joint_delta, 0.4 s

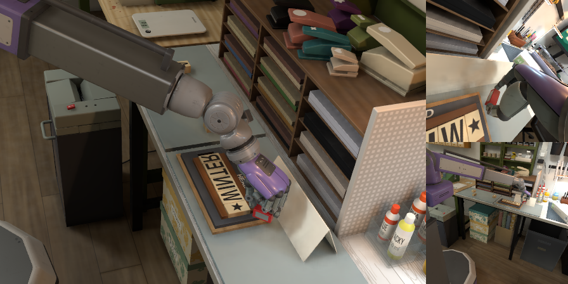R joints 46 76 256 -11 -40 17, 625 -597 823, 0 -1 -100, 55 -83 1, 17, tips 15 19 122, 15 70 123, 7 33 80, -8 29 72, -17 31 63. Torso joints 698. Base. Camera 75 -1214 1613, 43 66 -61, 87 -49 8

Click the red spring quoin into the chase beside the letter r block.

R477489439622551298485t500507499i501493499m500500496r500499495l501500498 B500500500
